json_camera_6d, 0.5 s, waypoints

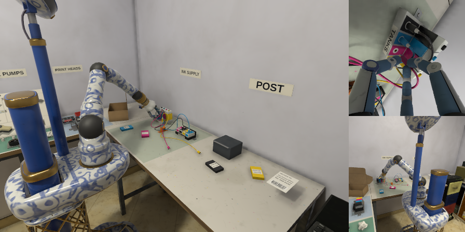R -118 -19 1515, 55 51 66, 57 -81 14, 11, tips 0 -21 146, 8 4 145, -9 5 145. Base. Camera 602, 0 -93 -36
{"arm": {"position": [-0.118, -0.019, 1.515], "rotation": [-0.604, -0.300, 0.739, 0.573, -0.808, 0.140], "gripper": 0.011, "thumb": [0.000, -0.021, 0.146], "index": [0.008, 0.004, 0.145], "middle": [-0.009, 0.005, 0.145]}, "base": [0.000, 0.000, 0.000]}

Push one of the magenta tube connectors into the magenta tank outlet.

{"arm": {"position": [-0.117, -0.003, 1.521], "rotation": [-0.610, -0.284, 0.739, 0.575, -0.801, 0.167], "gripper": 0.000, "thumb": [0.000, -0.021, 0.146], "index": [-0.003, 0.004, 0.140], "middle": [0.003, 0.004, 0.139]}, "base": [0.000, 0.000, 0.000]}
